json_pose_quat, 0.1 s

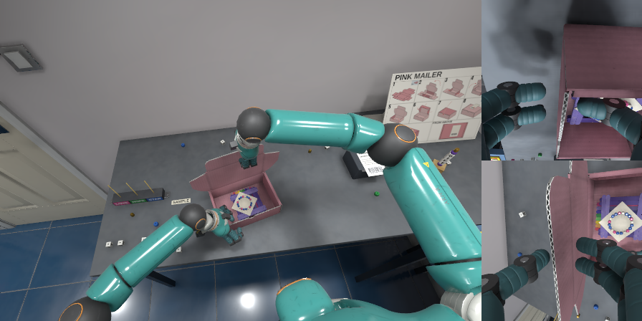R 572 -27 268, 40 -1 -92, -92 2 -40, 25, tips 0 -21 144, 12 22 145, -12 21 146. L 443 60 44, 4 -46 -88, 100 0 4, 27, tips 0 23 129, 12 -22 131, -12 -22 130. Base. Camera 166 102 848, 54 -16 -83, -35 -93 -5
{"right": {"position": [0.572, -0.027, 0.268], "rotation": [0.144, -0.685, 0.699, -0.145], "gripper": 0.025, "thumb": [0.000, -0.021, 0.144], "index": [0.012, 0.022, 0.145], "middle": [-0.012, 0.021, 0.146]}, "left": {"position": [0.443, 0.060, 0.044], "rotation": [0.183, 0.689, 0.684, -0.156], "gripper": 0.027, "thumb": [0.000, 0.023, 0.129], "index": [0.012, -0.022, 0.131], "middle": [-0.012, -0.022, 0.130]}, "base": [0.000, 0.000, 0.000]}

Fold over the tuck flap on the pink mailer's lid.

{"right": {"position": [0.572, -0.027, 0.264], "gripper": 0.030, "thumb": [0.000, -0.024, 0.145], "index": [0.012, 0.023, 0.146], "middle": [-0.012, 0.023, 0.147]}, "left": {"position": [0.443, 0.061, 0.041], "rotation": [0.183, 0.689, 0.684, -0.155], "gripper": 0.028, "index": [0.012, -0.022, 0.130]}}
